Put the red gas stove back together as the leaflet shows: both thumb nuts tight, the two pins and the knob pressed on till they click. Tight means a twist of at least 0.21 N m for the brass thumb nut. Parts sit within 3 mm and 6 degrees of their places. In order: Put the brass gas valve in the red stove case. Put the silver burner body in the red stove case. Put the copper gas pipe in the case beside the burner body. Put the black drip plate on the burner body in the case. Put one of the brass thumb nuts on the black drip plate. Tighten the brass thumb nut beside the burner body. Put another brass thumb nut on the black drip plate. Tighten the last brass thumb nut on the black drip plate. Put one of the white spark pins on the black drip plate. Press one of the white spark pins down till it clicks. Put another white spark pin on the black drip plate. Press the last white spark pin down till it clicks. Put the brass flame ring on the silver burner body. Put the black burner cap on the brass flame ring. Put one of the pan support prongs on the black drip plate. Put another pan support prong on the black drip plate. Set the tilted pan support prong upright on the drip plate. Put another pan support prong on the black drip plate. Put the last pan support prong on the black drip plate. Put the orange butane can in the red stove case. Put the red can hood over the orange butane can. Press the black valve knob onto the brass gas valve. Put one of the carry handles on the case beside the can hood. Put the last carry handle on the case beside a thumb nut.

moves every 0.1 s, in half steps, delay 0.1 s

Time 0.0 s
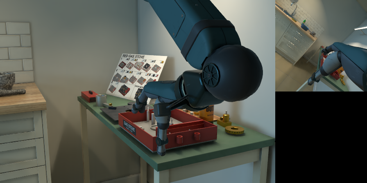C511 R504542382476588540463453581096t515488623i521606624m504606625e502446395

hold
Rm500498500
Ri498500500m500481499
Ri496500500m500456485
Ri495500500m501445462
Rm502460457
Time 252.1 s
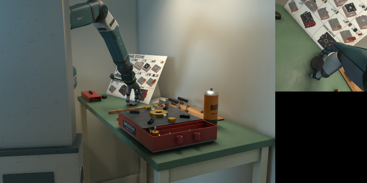C511 R491588632491599506556500583072t515504624i521590626m504590625e457471549

hold
hold
Rt500505500i500496500m500495500
hold
Rt500505500i500496500m500495500
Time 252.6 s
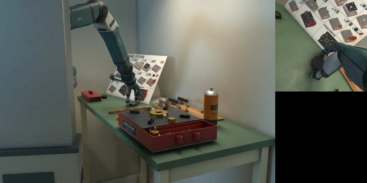C511 R491589632491599506556500583067t515506624i521588626m504588625e457472549

Rt500504500i500496500m500495500
Rt500504500i500496500m500495500
Rt500504500i500495500m500495500
Rt500504500i500495500m500495500
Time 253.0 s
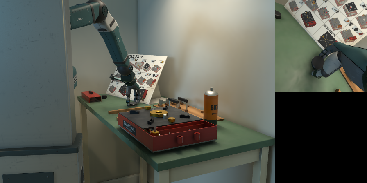C511 R491588632491599506556500583057t515511624i521583626m504582625e457472549

Rt500504500i500495500m500495500
Rt500499500i500495500m500500499
Rt500501500i500499500m500499500
Rt500507499i500497499m500498499
Rt501514499i500494499m500496500
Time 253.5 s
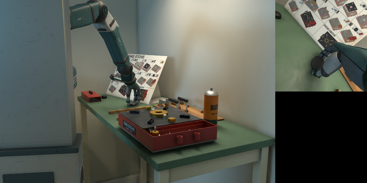C511 R491588632491599506556500583051t515513624i521579625m504579625e457472549

Rt501514498i500493499m500496499
Rt501514498i499491499m500494499
hold
hold
R500484500i500491499
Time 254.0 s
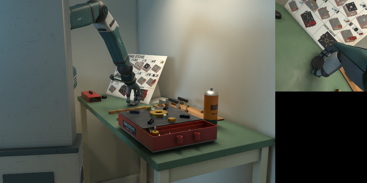C511 R491589632491599506556500583049t516514624i521578625m504578625e457472549

R500470500
R500466500
R500470500
R500482500
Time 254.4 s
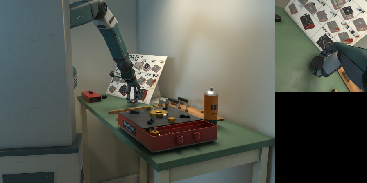C511 R491583632491599506556500583049t516514624i521578625m504578625e456467548

R500492500
hold
hold
R500476500
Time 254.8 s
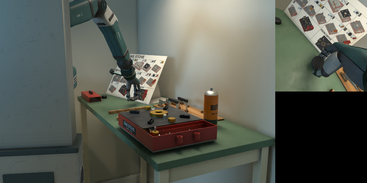C511 R491581632491599506556500583049t516514624i521578625m504578625e456466548

R501448496
R503424484500502500500
R509414465500504500500
R516430438500508500500
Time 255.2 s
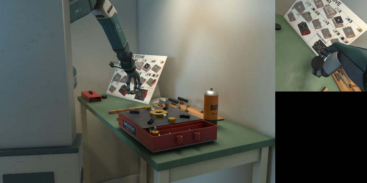C511 R492567629492599506557500582049t516514624i521578625m504578625e454454542

R523458411500510500500
R527480397498512499500
R528494393497514501500
R529500392497516501500t499514499
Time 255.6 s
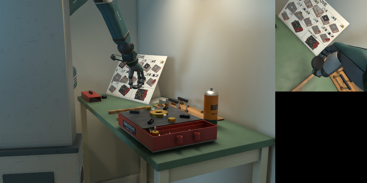C511 R497561608492599507564500577049t516514624i521578625m504578625e456442532

R529502392500516500500
R529502392500516500500
R529500392498518499500
R529500390497518501500
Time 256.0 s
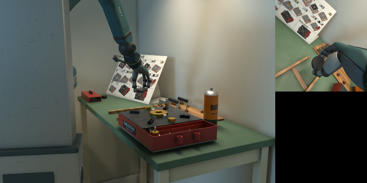C511 R502561588493599508572499569049t514514625i521578625m504578625e458436524

R529500390497520501500
R531500390498520499500t502514498
R531500390498522499500
R530502388498522499500
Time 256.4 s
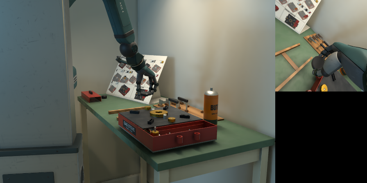C511 R508561565494599509582500558049t514514625i521578625m504578625e461431514

R530500388498524499500
R530500388498526499500
R529500390498526499500
R531504392498526499500
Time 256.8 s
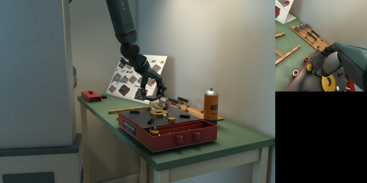C511 R515561539496599510592500540049t515514624i521578625m504578625e464427502

R528506400498524499500
R521520429498516499500
R511532459498510499500
R508524482
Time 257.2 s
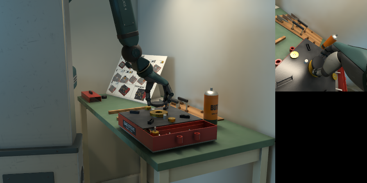C511 R519565524497599510596500528049t515514624i521578625m504578625e470429497

hold
hold
hold
R500508500499500502500
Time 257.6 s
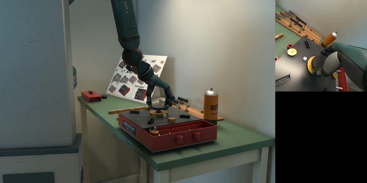C511 R520566523498600509596500527049t515514624i521578625m504578625e471430497

R502516501
R502518501
R500514500
R498508499
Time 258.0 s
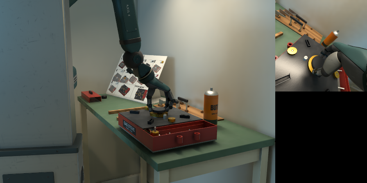C511 R520569523497600509596500527049t515514624i521578625m504578625e473432498

hold
R498506499
hold
Rt500511499i499494499m500496500
Rt500504500i500498500m500499500
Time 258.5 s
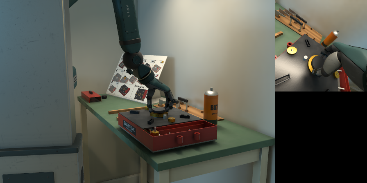C511 R520569523498600509596500527049t515513624i521578625m504578624e473432498

Rt500499500i500501500m500501500
Rt500497500i500503500m500503500
Rt500495500i500505500m500506501
Rt500494500i500508500m500509502
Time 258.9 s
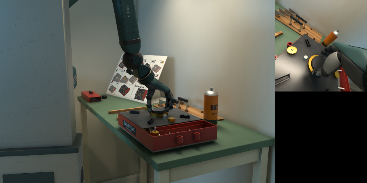C511 R520569523498600509596500527055t515510625i521581625m504579623e474432498

Rt500496500i500506500m500510502
Rt500499500m499511502
Rm499510502
Rm499509502
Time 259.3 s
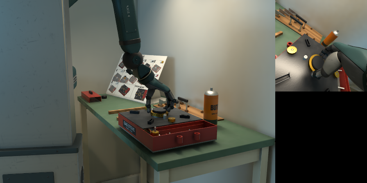C511 R520570523497600509596500527066t515507625i521586625m504589626e474433498

R499498502m500499500
R498482499500500500500t500501500i500499500m501500499
R501466498501500498500t500507500i500495500m501498499
R501460496t500509500i500494500m500498500
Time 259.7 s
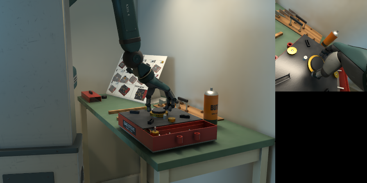C511 R520566523498600509596500527064t515508625i521585625m504590625e471430497

R501464496t500501500i499500500m500499500
R501478498t500495500i500504500m500497500
hold
hold
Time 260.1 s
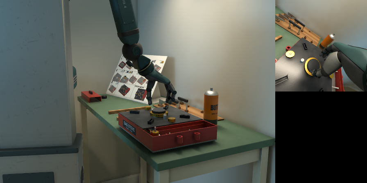C511 R520561522498600509596499527063t515509625i521586625m504588625e467426495

Rm500499500
R501500503t500505500i500494500m500494500
R508502520503498499500t500511500i500488500m500488500
R516504541505496497500t500511500i500488500m500488500
R525508565507494498500t500510500i500488500m500488500
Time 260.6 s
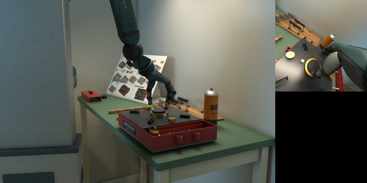C511 R521561524498600510596499527054t515512625i521580625m504581625e467427495

R532508582509494497500t500510500i500488500m500488500
R536510591510494495500t500510500i500489500m500488500
R536510596512494495500t500511500i500495500m500495500
R536510596512496495500t500505500i500496500m500496500
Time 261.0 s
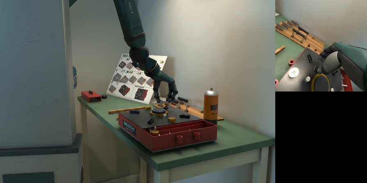C511 R527563540500599516595495531026t515525625i521565626m504566626e471432503

R536508596514498496500i500499500m500499500
R536508596514498496500t500503498i500495499m500497499
R536510596513498498500t500501500i500499500m500499500
R536510596513498498500t500501500
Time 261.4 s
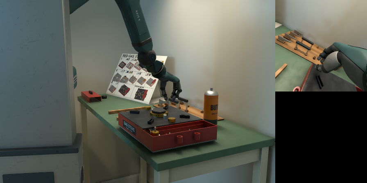C511 R537566564502597525594490533014t516532624i521560625m504562625e475443514

R536510596514498496500
R537510594514500496500t500501500
R539510594513500498500
R539508594513500498500
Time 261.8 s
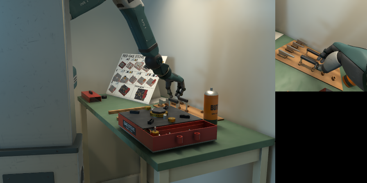C511 R545568585502594534593486533014t515532624i521561625m504562625e478454523

R537508594513500498500
R538510592515502499500
R538510592515502499500
R538510590513502498500
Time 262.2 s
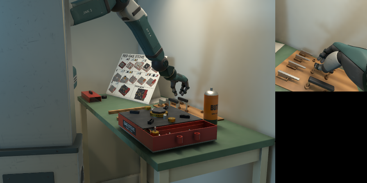C511 R552570603503591542593483531014t516532624i521561625m504562625e480464529

R536508585513500500500
R527506566511502499500
R519504544509502499500
R510502520
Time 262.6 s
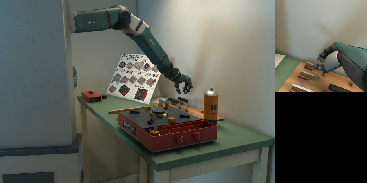C511 R559572622502587549594481529014t516532624i521561625m504562625e481481534

R504500506
hold
hold
R498516508502500501500
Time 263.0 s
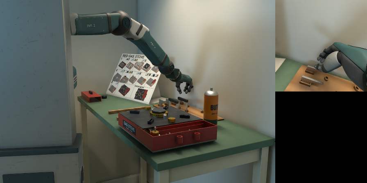C511 R560572625503586551594480529014t516532624i521561625m504562625e481485535

R494532517
R493540521502498501500
R494538519
R493532515
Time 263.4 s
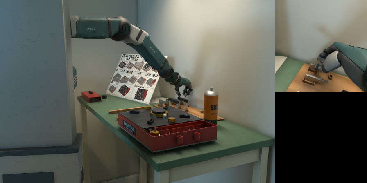C511 R559578628502585552594480529014t516532624i521561625m504562625e480494537

R494526513502500501500
R498516508
R499506502500500500500
hold
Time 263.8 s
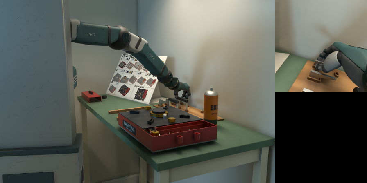C511 R558583630501585553594480529014t516532624i521561625m504561625e480499537

hold
Rt500505500i500495500m500495500
hold
Rt500505500i500494500m500495500
Rt500505500i500494500m500495500
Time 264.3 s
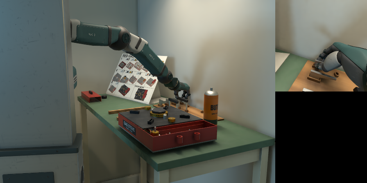C511 R558583630501585553594480529007t516536624i521558626m504558626e480499537

Rt499505500i500494500m500495500
Rt500502499i500497499m500499499
Rt500507497i499495497m500499498
Rt501512495i499492496m500497498
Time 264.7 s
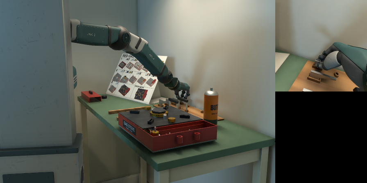C511 R558583630501585553594480529002t515537625i522554627m504554626e480499537

Rt501515495m500496498
Ri499492496
Ri499491496
Rm500495498
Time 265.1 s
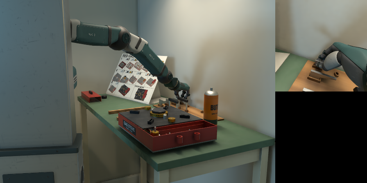C511 R558583630501585553594480529000t515539624i521554625m504555625e480499537

hold
R500496500t502515495i499489496
R500480500t503521491i499485494m501493497
R500464500t503522490i498484493m501492496
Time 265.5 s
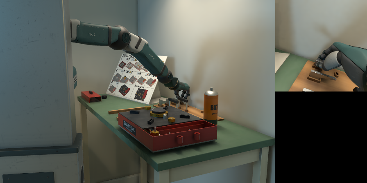C511 R558581630501585553594480529000t515539624i522553626m504555625e480497537

R500456500t503523490
R500458500
R500474500
hold
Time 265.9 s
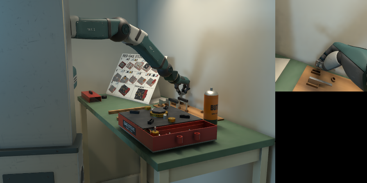C511 R558573630501585553594480529000t514539624i516554625m504553625e480490537

hold
Ri503483492m500494497
R498496499
R490480493
R479466481499500502500
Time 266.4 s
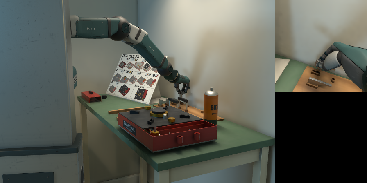C511 R558573630501585553594480529000t514539624i516554625m504553625e479487537

R455472458497500503500
R432490436496500505500
R423498427496500505500
R420500424496500507500
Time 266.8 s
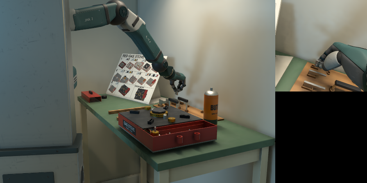C511 R547568619500586552594483529000t514539624i517554625m504553625e476467534

R417500425496502507500t503522491i503482493
R417500425498500508500
R419502426496500507500
R422512431496500507500
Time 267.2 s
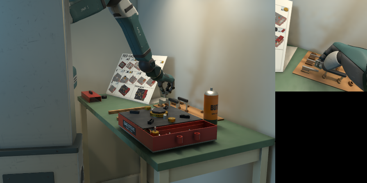C511 R532568604497586550595487529000t515539624i518554626m504553625e473456530

R441544449
R465572472499500504500
R487574489t502523490i501483492m501495498
R497556497
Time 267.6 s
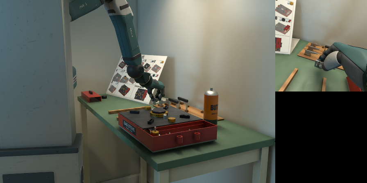C511 R519577592494587549595490529000t515539624i519553626m504553625e472455530

R499530497
Ri500484493m500493497
hold
hold
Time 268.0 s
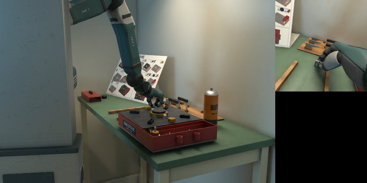C511 R519584592494587548595491529000t514539624i518553625m504554625e474461532

R499502502494494498500t502519493i502485494m500495498
R499504502487488496500t502515494i503487494m500497498
R501504504480482491500t501513495i503489495
R501500504475474488500t501512496i501492497m501498499
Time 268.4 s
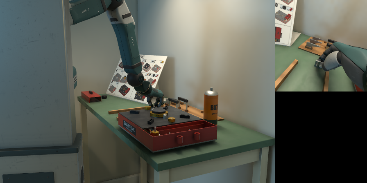C511 R519585592494590544594490533000t514539624i519553625m503554625e474460532

R498500506471468484500t500511497i500494498
R496500505471466484500t500510497
R497500503472466483500t500509497m500496498
R496500505475464479500i499494498
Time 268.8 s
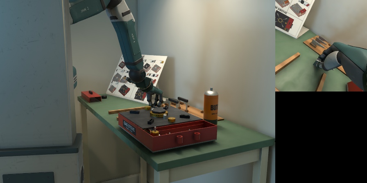C511 R518585592498598521581490558001t514539624i521554626m504555626e472458533

R496502505478464478500t500508497
R497502503478464478500
R495502503480466477500t501508498
R495502503483466475500
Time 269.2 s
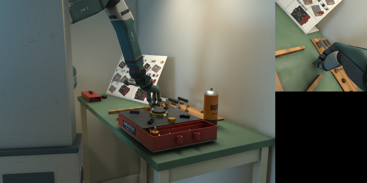C511 R518585592511599505560489579001t514539624i521554626m504555626e471458534

R495502503483466474500i500494498
R494502500485468474500
R496502501490476480500
R496502501494484486500
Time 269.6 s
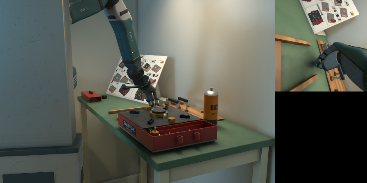C511 R518585592529596499537490592001t514538625i521554626m504555626e470458535

R498502499496492492500
hold
hold
R500502500500500500500t503511496i499493497
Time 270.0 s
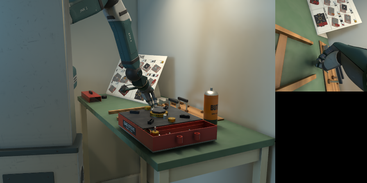C511 R518586592534594498531490594001t514538625i521554626m504555626e470458535

Rt504518493i499488495m500494497
Rt504523490i499484493m501492496
R500498500
R500486500
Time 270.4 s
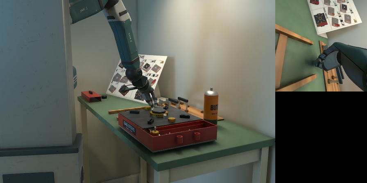C511 R518586592534594498531490594000t514539624i523553626m504555626e470459535

R500470500t504523490i495487494m500490495
R500456500
R497450497
R494456492
